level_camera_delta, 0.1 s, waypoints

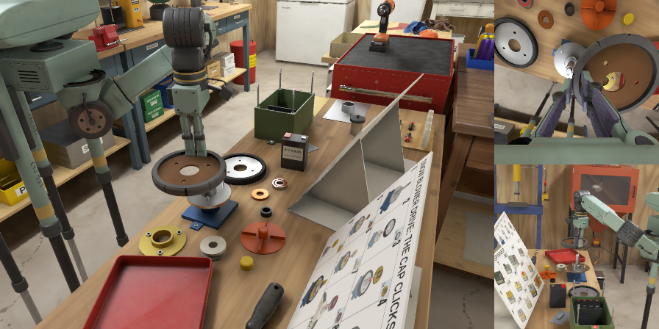R -116 374 686, 0 100 2, -15 1 -99, 15. Base. Camera 570, -1 53 85, 100 2 0

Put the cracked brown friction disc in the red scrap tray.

R493521422499526500485 B500500500
